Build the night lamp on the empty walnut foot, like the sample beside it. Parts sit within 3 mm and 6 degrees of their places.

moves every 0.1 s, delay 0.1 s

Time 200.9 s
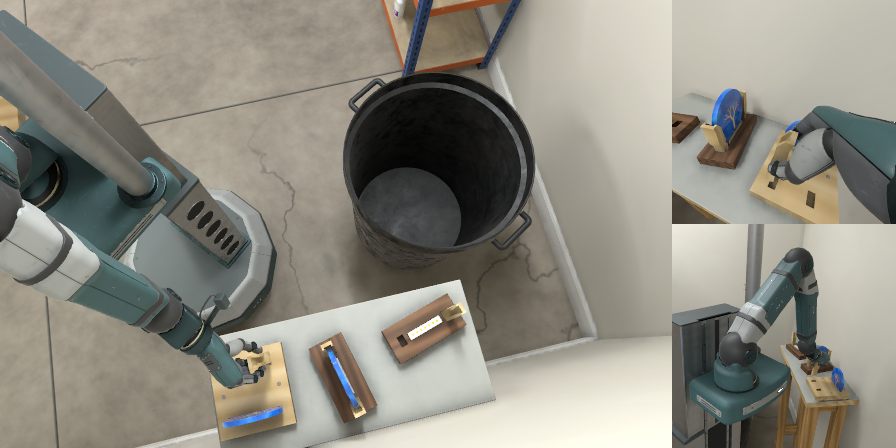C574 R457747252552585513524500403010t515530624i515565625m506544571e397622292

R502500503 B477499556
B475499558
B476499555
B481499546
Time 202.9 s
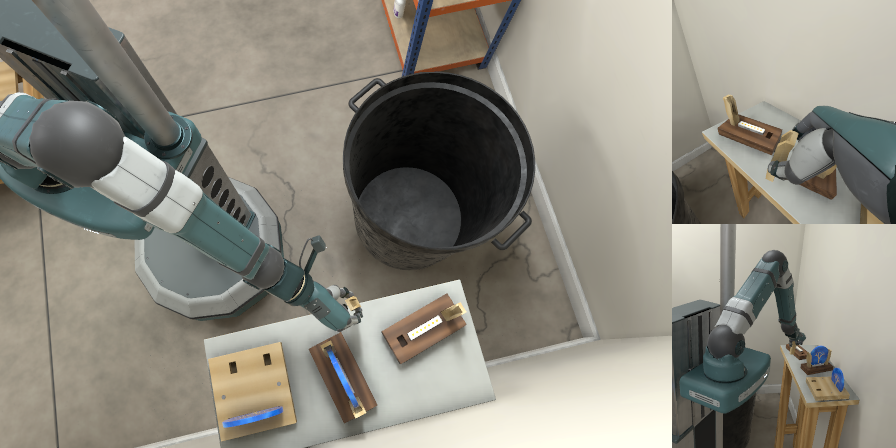C574 R505744276546586523547498412010t515530624i515565625m506544571e421628312

R540494472498499500500
R539495472
R535500475499500500500
R529507479498500500500
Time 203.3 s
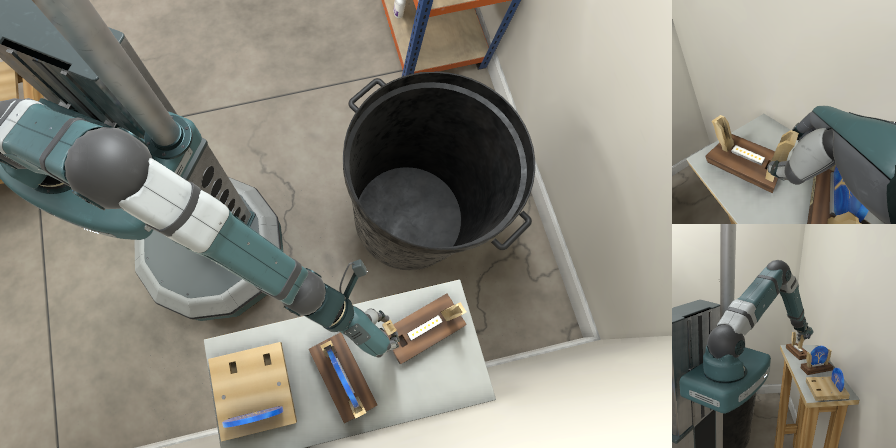C574 R523742265545587522548497412010t515530624i515565625m506544571e426636308

R518515486
R507519493
R501518498
R499515500
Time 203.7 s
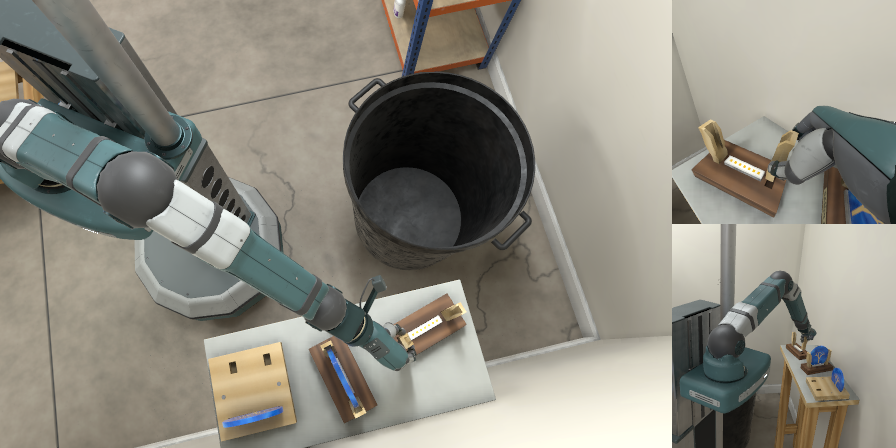C574 R529750260545587521548496412010t515530624i515565625m506544571e432648304

R499509500
hold
hold
hold
R500500500500500500500
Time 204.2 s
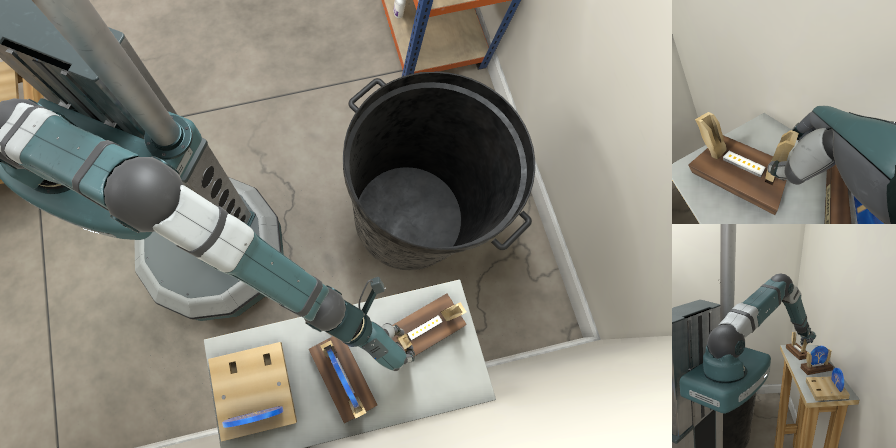C574 R529752259545587521548496412010t515530624i515565625m506544571e432650304

hold
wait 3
R500502500
R499505500
R499507500
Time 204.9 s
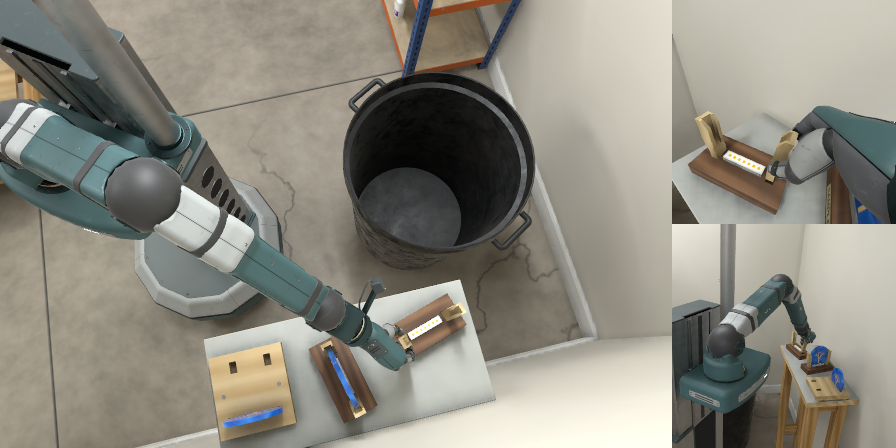C574 R529753259545587521548496412010t515530624i515565625m506544571e432650304

R499508500
R500508500
R500507500
R500504500
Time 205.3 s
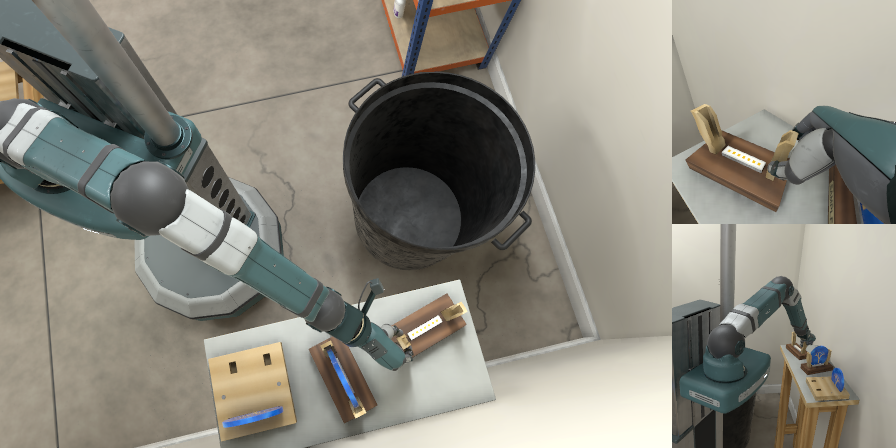C574 R529756259545587521548496412010t515530624i515565625m506544571e433652303

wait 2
R499500500
hold
R500501500
R500503500
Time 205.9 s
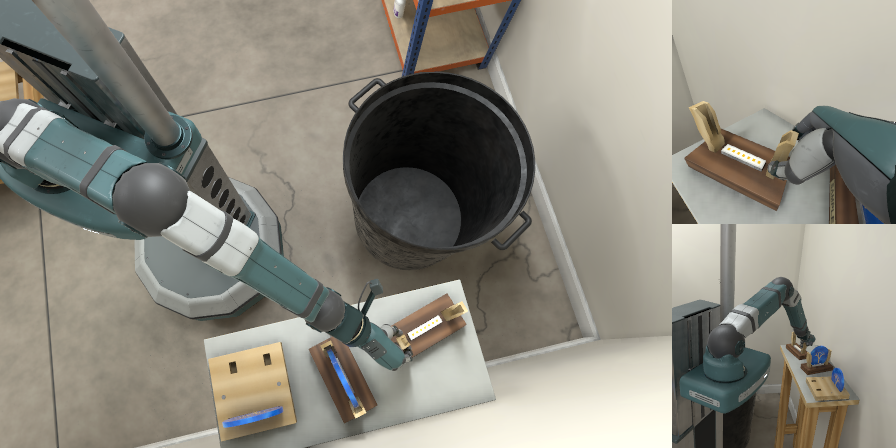C574 R529757259545587520548496412010t515530624i515565625m506544571e434653303

R500505500
R500505500
R499504500
hold
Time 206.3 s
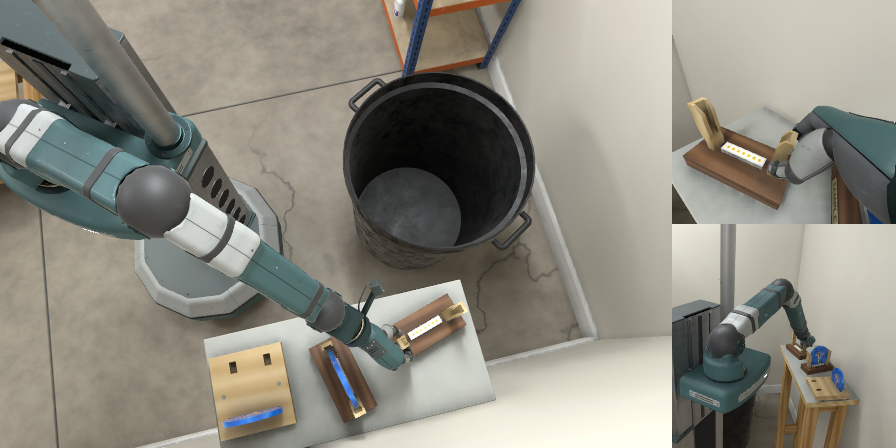C574 R529759259545587520548496412009t515530624i515565625m506544571e434654303

Rt500501500i500498500
R500501500t500499500i500499500
Rt500498500i500502500
Rt500496500i500504500
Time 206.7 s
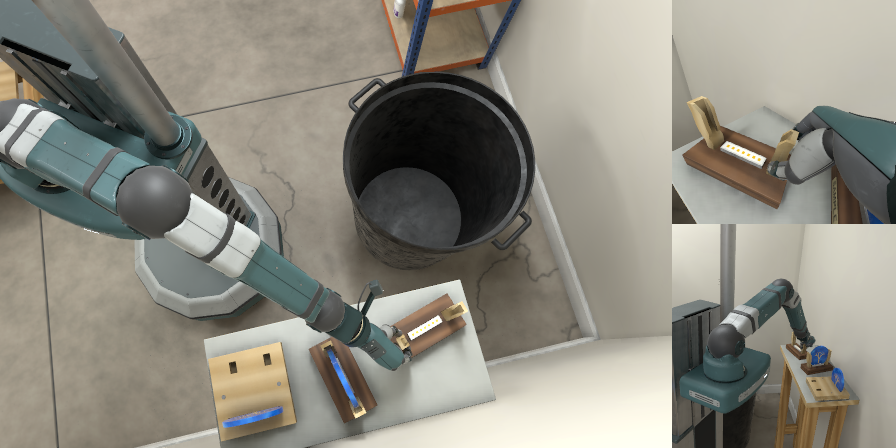C574 R529759259545587520548496412011t515529624i515565625m506544571e434655303

Rt500491500i500509500m500500501
Rt500492500i500507500m500500502
Rt500495500i500504500
Rm500500502
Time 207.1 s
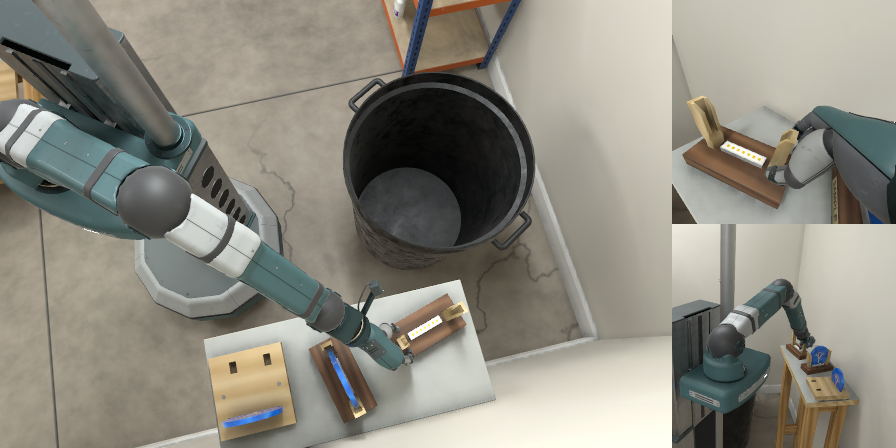C574 R529760259545587521548496412022t515521624i515573625m506544572e434655303

Rm500500502
hold
R498495499
R494488498500501500500
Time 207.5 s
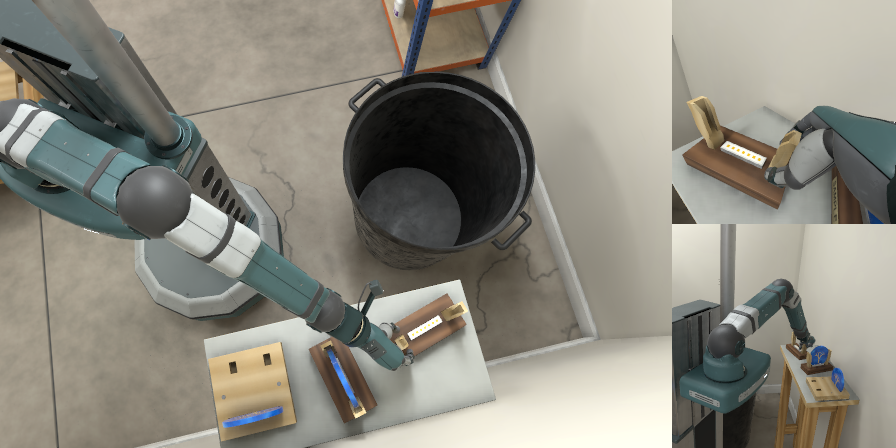C574 R529759259545587520548496412023t515521624i515573625m506543574e434654303

R490480496
R489473495500501500500
R486469498500501500500t501493500i500507500
R481467502500501500500
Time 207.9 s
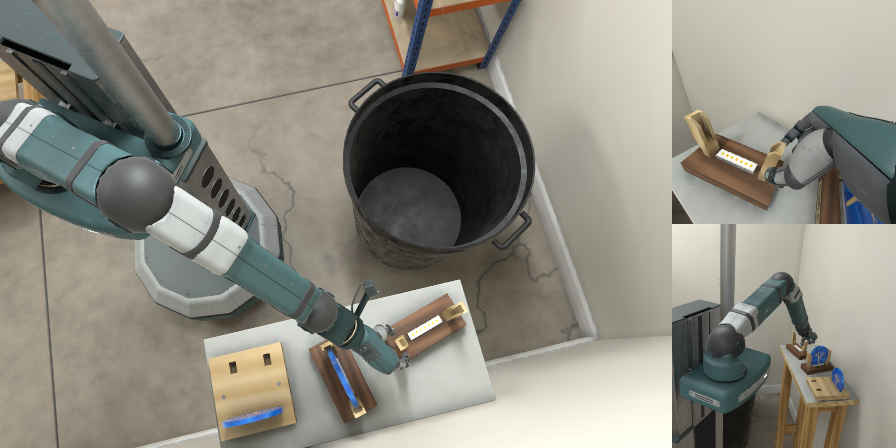C574 R525750258546587519546495411023t515521624i515573625m506543574e431648303

R472472507500502500500
R461483512t500497500
R453492515500502500500
R451495515500502500500
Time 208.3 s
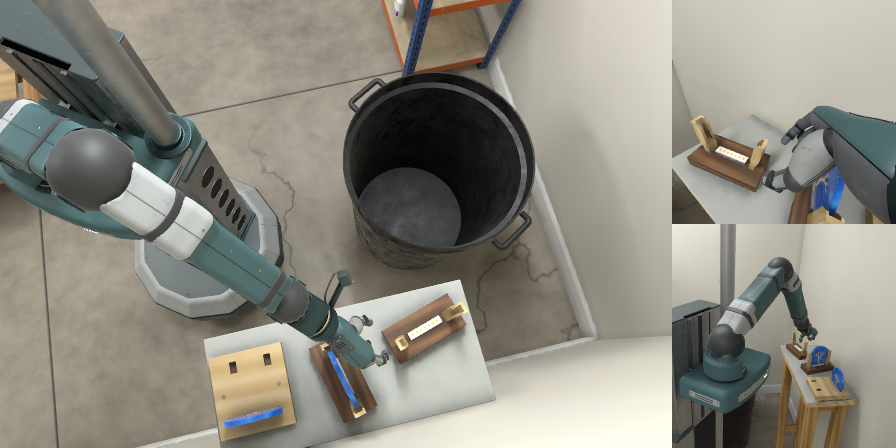C574 R511740261547587518544495410033t515514624i515580625m506544574e423633306

R452496516501502501500
R452496518501502501500
R452496519500502500500
R452495519500502500500
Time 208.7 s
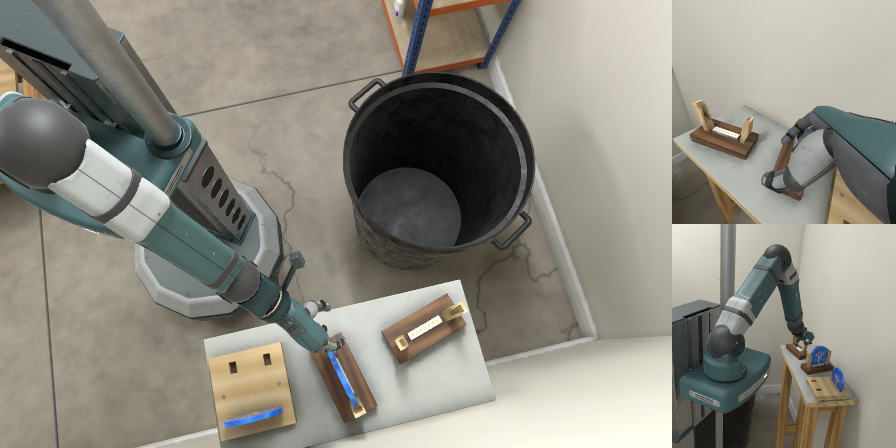C574 R488738269548586516541495409033t515514624i515580625m506544574e411620310

R455496518501502501500
R460496517501502501500
R469497514
R478498511500501500500
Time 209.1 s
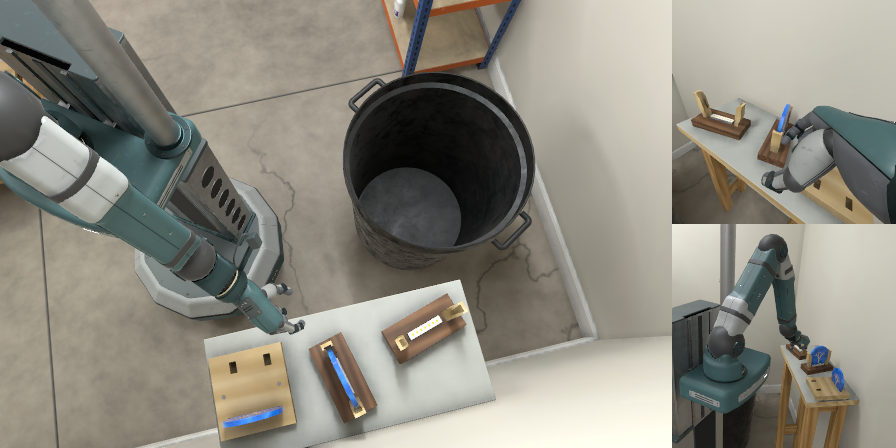C574 R472736276548587515538496408033t515514625i515580625m506544574e405614313

R487499507
R494500503
hold
hold
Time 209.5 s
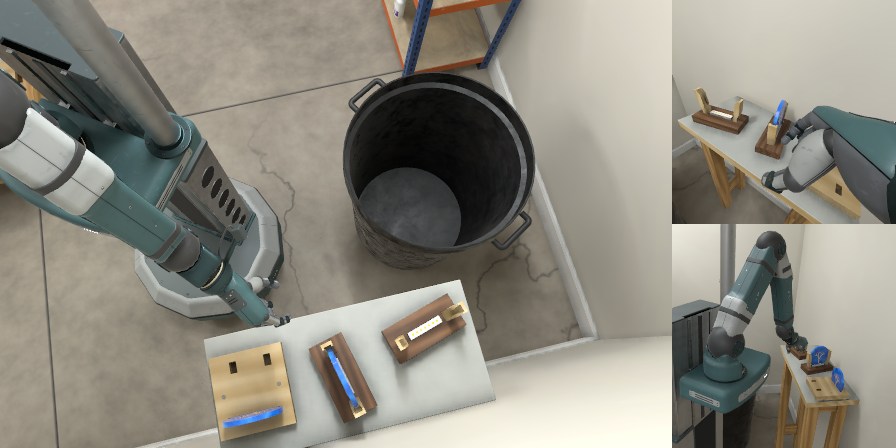C574 R467736278548587515537495407033t515514625i515580625m506544574e402612315

hold
B504500498
B514500492
B528500484
B542499476
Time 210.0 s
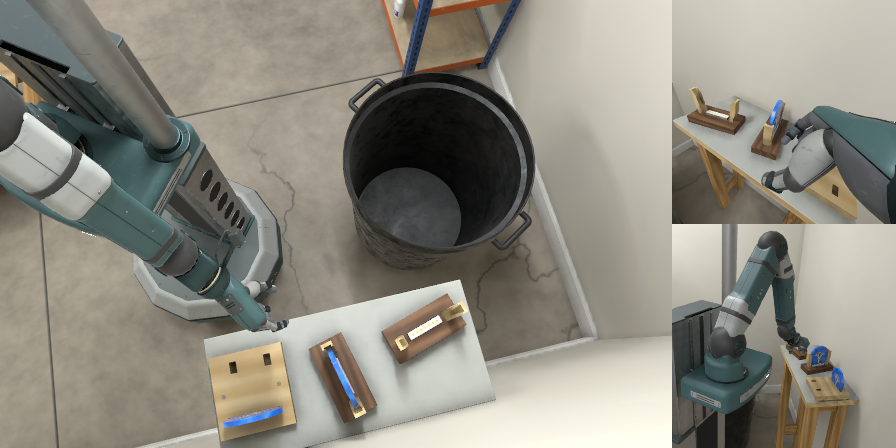C574 R465736274548587514536495407033t515514625i515580625m506544574e400612313

R498500497 B553498470
B558498468
B559498469
B555499471
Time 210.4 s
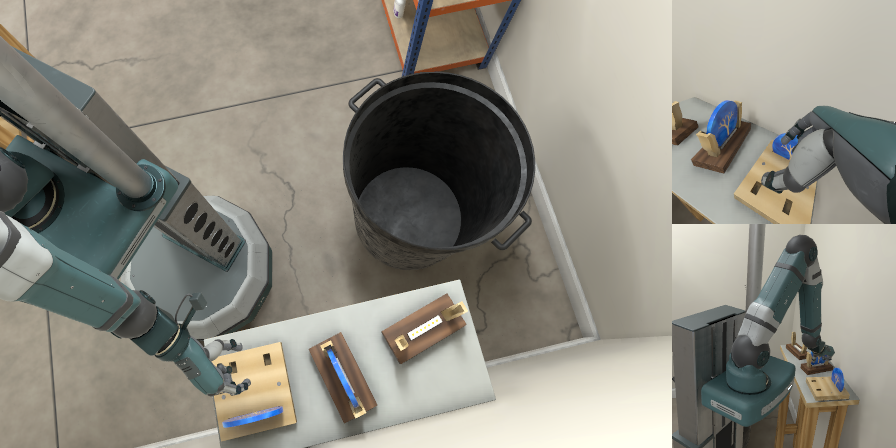C574 R447736244549587510528495404033t515514625i515580625m506544574e387612291

B547499475
B535499481
B521500488
hold
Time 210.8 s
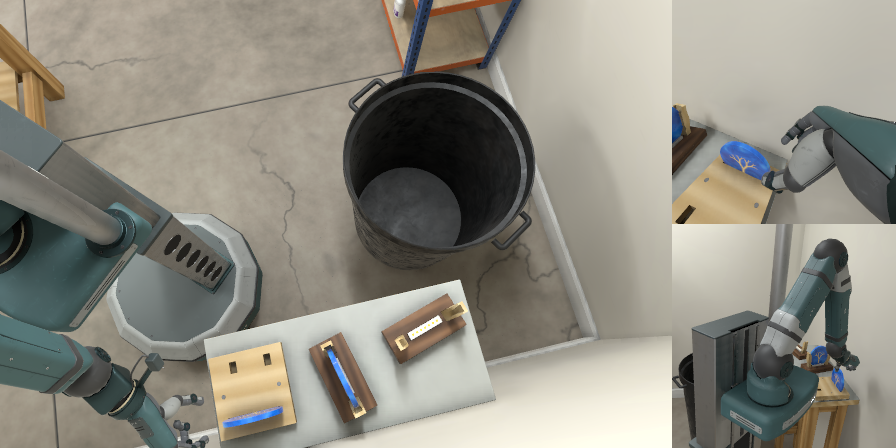C574 R430736222550586507521496402033t515514624i515580625m506544574e372612270

R502500502
hold
hold
hold
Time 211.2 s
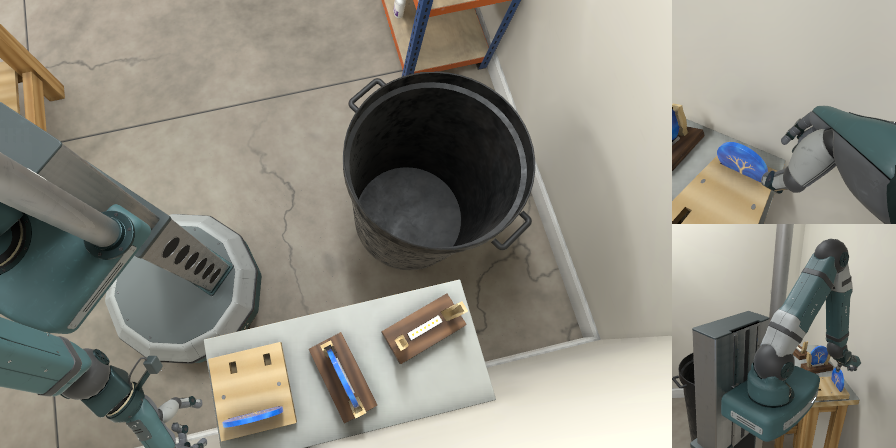C574 R431736222550587507521495402033t515514625i515580625m506544574e373612270

hold
hold
Ri500501500
Rt500495501i501506501m500500508
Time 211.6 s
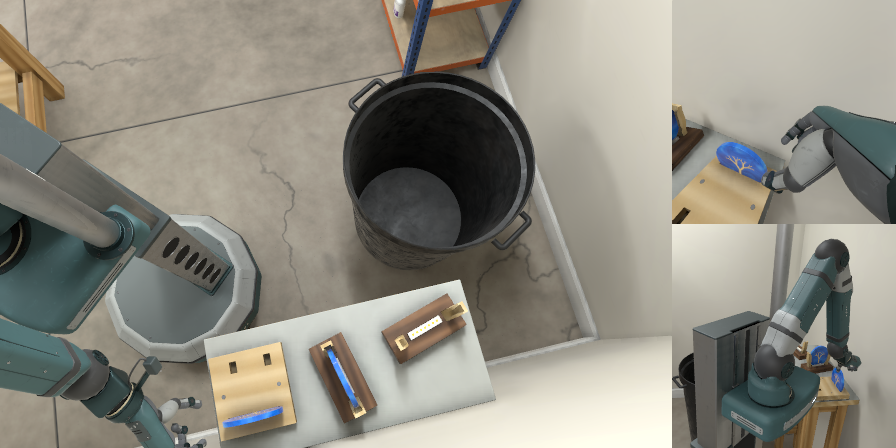C574 R431736222550587507521495402033t515514624i515580625m506544574e373612270

Rt500487501i504512501m499509529
Rt500479500i505521500m499537547
Rt500479498i506519499m500560542
Rm501555522
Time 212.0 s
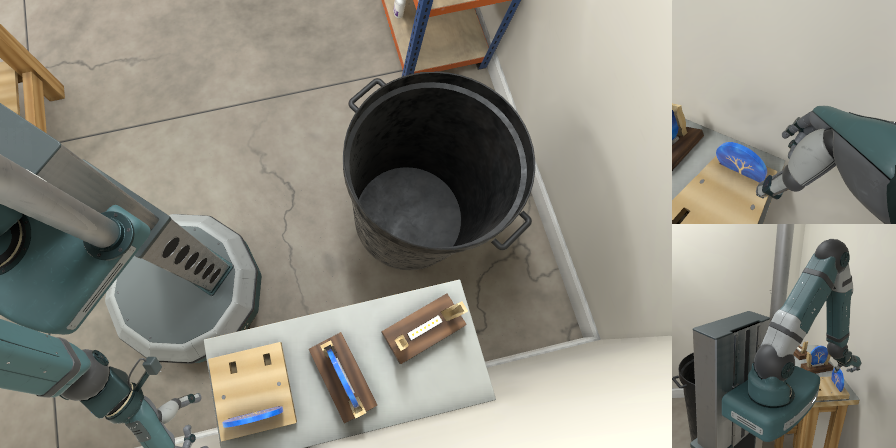C574 R431736222550587507521495402078t515494625i520600626m505573621e373612270

Ri504506498m501529504
Ri502503499m501512499
hold
hold
